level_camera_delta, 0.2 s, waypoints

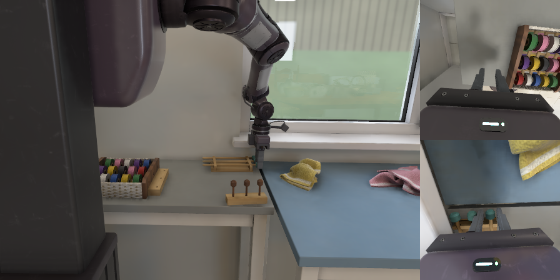R 192 383 1050, 0 100 0, 4 0 -100, 30. L -481 265 922, 0 100 0, 100 0 -1, 24. Camera 411, 0 27 96, 100 -1 0

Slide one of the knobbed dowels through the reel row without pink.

R500500500500500500470 L500500500500500499500
